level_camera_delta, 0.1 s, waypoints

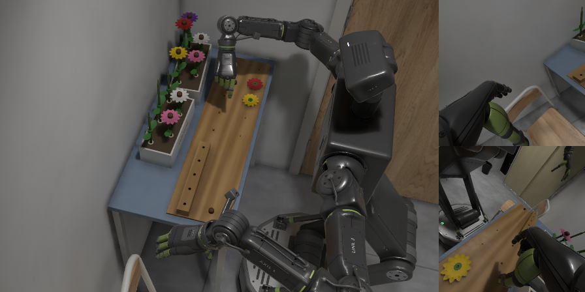R 110 1359 1306, 4 100 0, -3 0 -100, 49, tips 15 3 125, 15 90 126, 6 44 74, -10 40 66, -22 39 59. L -21 1183 568, 0 100 0, 97 0 -25, 96, tips 15 12 123, 21 -106 124, 4 -106 125, -13 -107 122, -28 -104 102. Base. Camera 2254, 4 80 60, 100 -5 0

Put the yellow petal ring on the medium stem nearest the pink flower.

R554540526500481502499t500500500i500500500m501500499r500500500l500500500 L499500500500500500500 B500500500
